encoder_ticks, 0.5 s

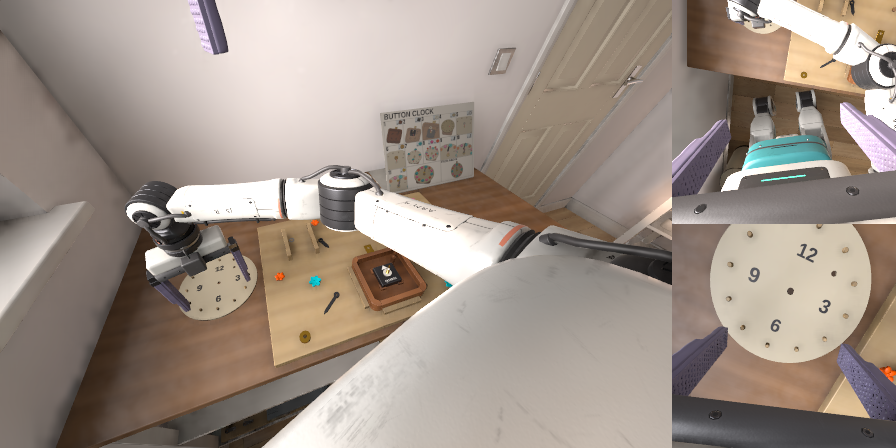R joints 76 2 -82 61 -106 90 61, 526 13 56, 0 0 -100, -5 -100 0, 128. L joints 150 -3 -103 55 -31 112 -117, 340 -30 531, 0 0 -100, 0 -100 0, 128. Torso joints 329. Base. Camera 136 -49 542, 57 -43 -70, -60 -80 0
2912,2069,1117,2741,843,3071,2742,128,3759,2016,878,2669,1698,3326,713,128,329,0,0,2048

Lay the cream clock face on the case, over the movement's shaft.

2886,2065,1103,2723,828,3039,2734,128,3758,2016,878,2669,1698,3326,714,128,329,0,0,2048
